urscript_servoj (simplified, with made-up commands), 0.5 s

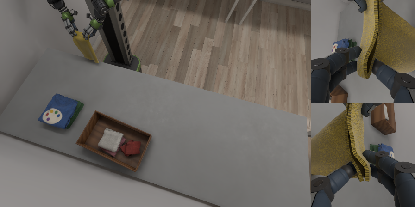R joints -39 -47 135 14 -65 12, 264 -44 1031, 69 53 -49, 58 0 82, 1, tips 0 -9 147, 12 7 148, -12 10 148. L joints -36 -48 135 15 -66 9, 265 51 1030, 69 -53 -49, -58 0 -82, 2, tips 0 8 147, 12 -10 148, -12 -12 148. Torso joints 788. Base. Camera 887 732 1835, -33 -9 -94, -28 96 1
right: servoj([-0.6877, -0.8240, 2.3590, 0.2364, -1.1428, 0.2123])
right: rq_move(254)
right: set_thumb([0.000, -0.009, 0.147])
right: set_index([0.012, 0.007, 0.148])
right: set_middle([-0.012, 0.010, 0.148])
left: servoj([-0.6278, -0.8333, 2.3636, 0.2556, -1.1580, 0.1487])
left: rq_move(252)
left: set_thumb([0.000, 0.008, 0.147])
left: set_index([0.012, -0.010, 0.148])
left: set_middle([-0.012, -0.012, 0.148])
set_torso([0.788])
set_base([0.000, 0.000, 0.0000])

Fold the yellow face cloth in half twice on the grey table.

right: servoj([-0.9090, -0.8747, 2.3518, 0.1434, -1.0429, 0.4440])
right: rq_move(255)
right: set_thumb([0.000, 0.006, 0.140])
right: set_index([0.012, -0.004, 0.143])
right: set_middle([-0.012, -0.003, 0.143])
left: servoj([-0.8354, -0.8886, 2.3535, 0.1731, -1.0419, 0.3580])
left: rq_move(255)
left: set_thumb([0.000, -0.007, 0.140])
left: set_index([0.012, 0.002, 0.143])
left: set_middle([-0.012, -0.001, 0.143])
